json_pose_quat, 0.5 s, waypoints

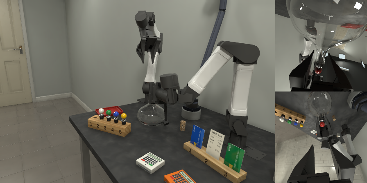R 211 -125 300, 21 64 -74, -97 25 -5, 48. L 219 -62 121, -24 -97 -10, 97 -24 4, 42. Camera 781 658 420, -53 -80 -28, -84 54 2
{"right": {"position": [0.211, -0.125, 0.300], "rotation": [0.298, -0.577, 0.734, 0.200], "gripper": 0.048}, "left": {"position": [0.219, -0.062, 0.121], "rotation": [0.424, 0.593, 0.445, -0.519], "gripper": 0.042}}

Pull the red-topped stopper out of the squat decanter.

{"left": {"position": [0.220, -0.069, 0.123], "rotation": [0.410, 0.594, 0.448, -0.528], "gripper": 0.029}}
